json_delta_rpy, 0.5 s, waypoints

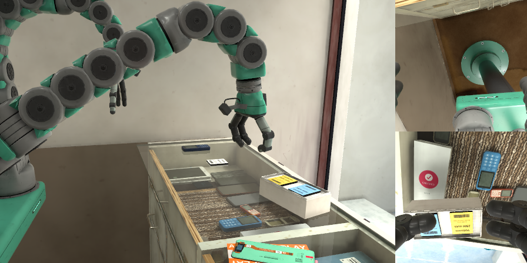R 776 -200 1102, 12 4 -99, -36 93 -1, 49, tips 0 -33 130, 12 32 131, -12 33 131. L 420 235 1141, 0 0 -100, -14 -99 0, 126, tips 0 75 145, 12 -74 147, -12 -74 147. Camera 503 -1065 1361, 15 96 -24, 99 -15 1

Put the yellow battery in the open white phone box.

{"right": {"position": {"x": -40.4, "y": -14.6, "z": 20.0}, "rotation": {"roll": -1.1, "pitch": 4.8, "yaw": -0.1}, "thumb": {"thumb_x": 0.0, "thumb_y": 0.1, "thumb_z": 0.0}, "index": {"index_x": 0.0, "index_y": 0.0, "index_z": -0.1}, "middle": {"middle_x": 0.0, "middle_y": -0.1, "middle_z": 0.1}}, "left": {"position": {"x": 0.1, "y": -0.6, "z": -0.1}}}
